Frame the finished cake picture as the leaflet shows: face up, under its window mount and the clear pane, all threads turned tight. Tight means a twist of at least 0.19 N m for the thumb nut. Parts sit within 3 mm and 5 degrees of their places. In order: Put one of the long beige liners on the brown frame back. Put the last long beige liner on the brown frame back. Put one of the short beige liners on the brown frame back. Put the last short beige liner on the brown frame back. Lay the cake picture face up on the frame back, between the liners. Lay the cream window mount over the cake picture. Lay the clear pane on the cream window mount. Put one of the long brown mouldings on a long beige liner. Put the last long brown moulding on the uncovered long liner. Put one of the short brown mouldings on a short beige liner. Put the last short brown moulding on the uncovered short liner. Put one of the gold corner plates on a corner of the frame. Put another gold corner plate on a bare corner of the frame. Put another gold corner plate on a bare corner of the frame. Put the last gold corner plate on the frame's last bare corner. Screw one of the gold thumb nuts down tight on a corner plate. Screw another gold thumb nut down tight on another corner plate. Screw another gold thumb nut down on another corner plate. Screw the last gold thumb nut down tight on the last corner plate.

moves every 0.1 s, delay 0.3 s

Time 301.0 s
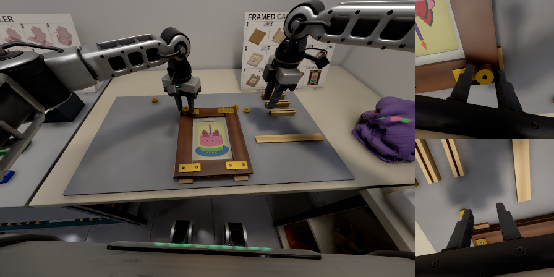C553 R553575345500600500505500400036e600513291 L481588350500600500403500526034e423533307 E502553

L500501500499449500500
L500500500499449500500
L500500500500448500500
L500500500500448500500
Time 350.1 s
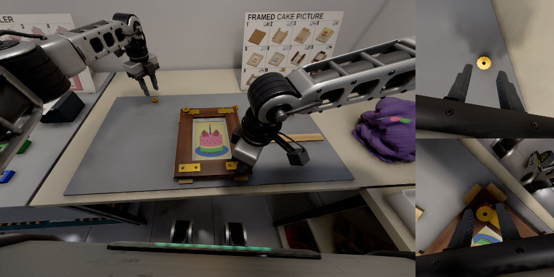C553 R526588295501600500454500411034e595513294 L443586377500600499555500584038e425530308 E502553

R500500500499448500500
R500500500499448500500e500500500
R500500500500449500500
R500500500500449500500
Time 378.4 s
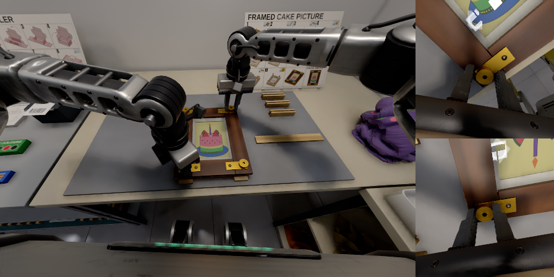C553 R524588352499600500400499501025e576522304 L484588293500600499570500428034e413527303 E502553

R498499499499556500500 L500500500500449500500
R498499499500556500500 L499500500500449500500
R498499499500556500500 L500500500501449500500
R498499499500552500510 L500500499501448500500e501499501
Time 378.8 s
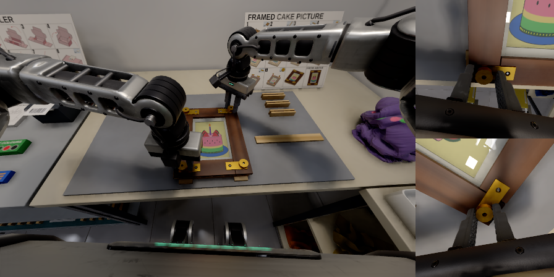C553 R524588352500600500434500575025e576520304 L484588293500600500600500497034e413528303 E502553

R498499499500533500500e498497500 L500500499500448500500
R498499499500509500500 L500499500500449500500
R500500500500481500500 L500500501500449500500
R501502500500459500500 L500501500500449500500
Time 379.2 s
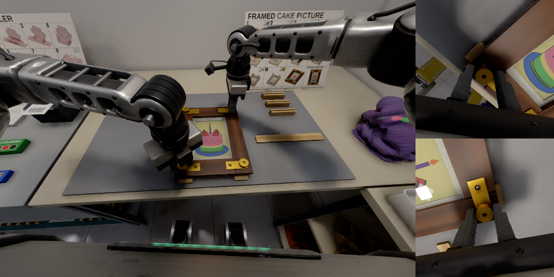C553 R524587352500600500505500600035e575517304 L484587293500600501574500567034e413528304 E502553

R501500501500450500500 L500500500500449500500
R500500500500449500500 L500500500500449500500
R500500500500449500500 L500500500500448500500
R500500500500449500500 L500500500501448500500
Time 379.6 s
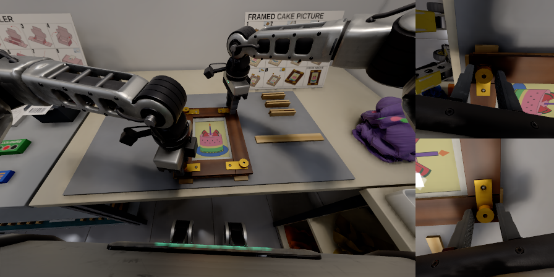C553 R524588352500600501470500595035e576518304 L484588293500600500507500600034e413529303 E502553

R500500500500448500500 L500500500501449500500
R500500500500448500500 L500500500500449500500
R500500500500449500500 L500500500500449500500
R500500500500449500500 L500500500500449500500e500500500
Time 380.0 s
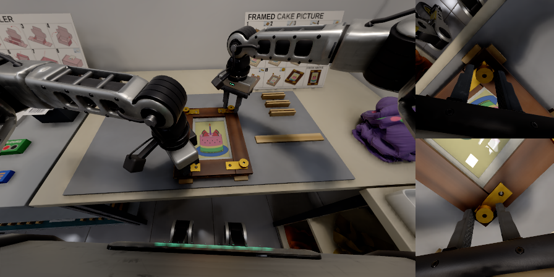C553 R523588352500600500412500547035e576520304 L484588293499600501435499576034e413531303 E502553

R500500500500449500500 L500500500500449500500
R500500500500449500500 L500500500500452500466
R500500500499449500500 L500500500500470500500
R500500500499449500500 L500500500500494500500
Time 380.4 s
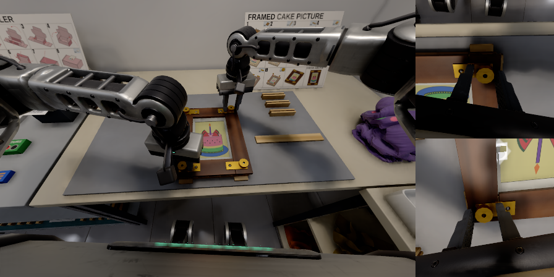C553 R524588352500600500404500473035e576522304 L484588293499600500400499510034e413533303 E502553

R500500500500449500500 L500500500500522500500
R500500500500448500500 L500500500500544500500
R500500500500448500500e499498500 L500500500500554500500
R500500500500449501500 L500500500500556500500e500493501
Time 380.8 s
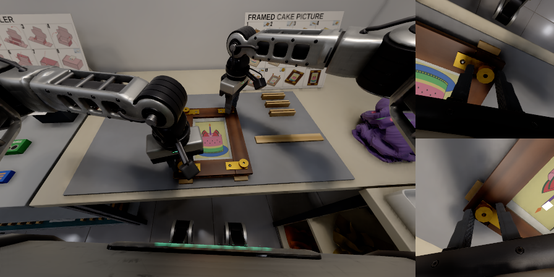C553 R524588352500600499450499414035e576523304 L484588293499600500402499480029e413534303 E502553

R500500500500449501500 L500500500500556500500
R500500500500449500500 L500500500500556500500
R500500500500449500500 L500500500500556500500
R500500500499449500500 L500500500500556500500
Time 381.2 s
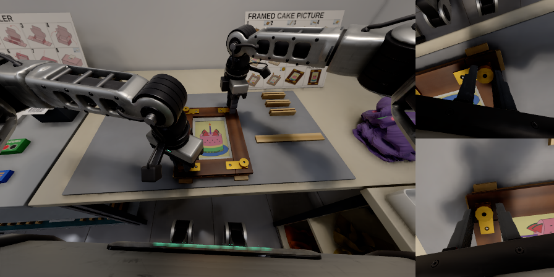C553 R524587352500600499524499403035e576522304 L484587293499600500417499556023e413531304 E502553

R500500500500449500500 L499500501500556500500
R500500500500452500500 L499500501500552500500e499495499
R500500500500470500500 L499500501500533500500
R500500501500489500500
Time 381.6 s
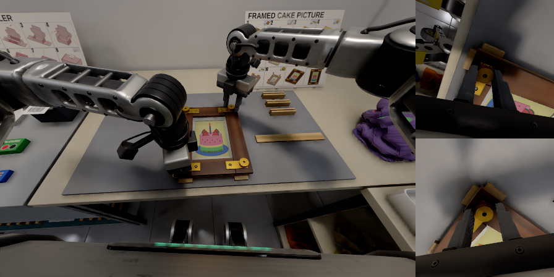C553 R524587352501600499585499447035e576524304 L484587293500600501487499599023e413530304 E502553

hold
R500500500
R499500500500501500465 L499500501500503501500
L499500501500523501500
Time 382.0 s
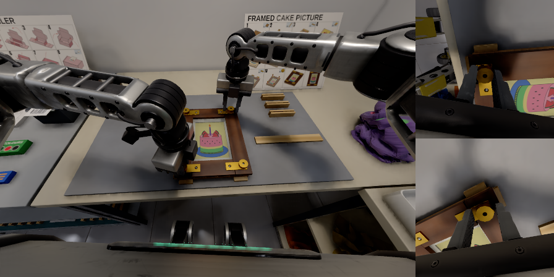C553 R524589352501600499598499481035e576525304 L484589292500600501526499596023e413531303 E502553

R499500501501505500500 L499500501500544500500
R500500501501524500500 L499499501499553500500
R500500501500544500500 L499499502500555500500
R500500500500554500500 L499499502500556500500
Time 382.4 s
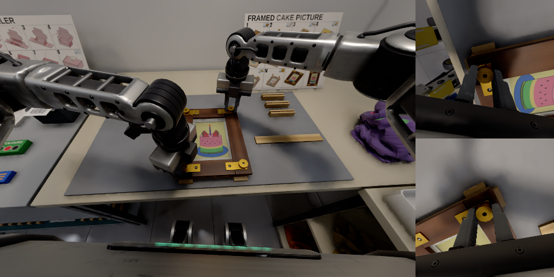C553 R524589352501600499598499479023e576525304 L484589292500600500548500588023e413531304 E502553

R500500500500556500500 L499499502500556500500
R500499500500556500500 L499499502500556500500
R500499500500556500500 L499499502500556500500e501493501
R500499500500556500500e501496499 L500499502501556500500
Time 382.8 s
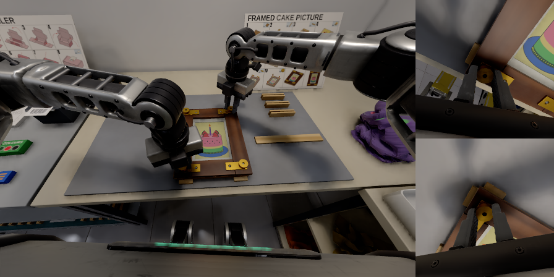C553 R524589352501600499566499425023e576525304 L484589292501600499597500524023e413530303 E502553

R500499500500556500500 L500499502501555500500
R500499499500556500500 L500499502501555500500
R500499499500556500500 L500499502500552500511
R500499499500556500500 L500499502500533500500
